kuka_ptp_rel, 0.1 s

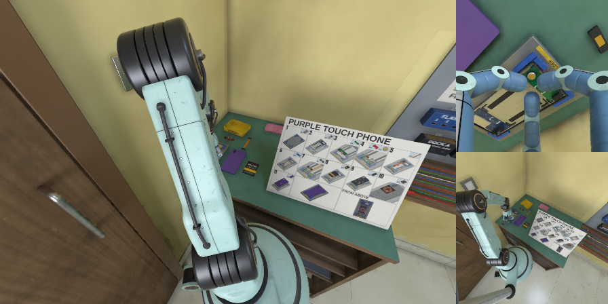R joints 89 22 116 17 43 -87, -9 -434 37, 0 0 -100, 97 -25 0, 13, tips 0 -14 132, 13 7 133, -13 7 132. Torso joints 143. Base. Head -97 43. Camera -26 128 599, -9 -73 -68, -99 13 0

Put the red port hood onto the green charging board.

PTP_REL {A1 0.01, A2 -0.05, A3 -0.06, A4 -0.03, A5 0.12, A6 0.03}
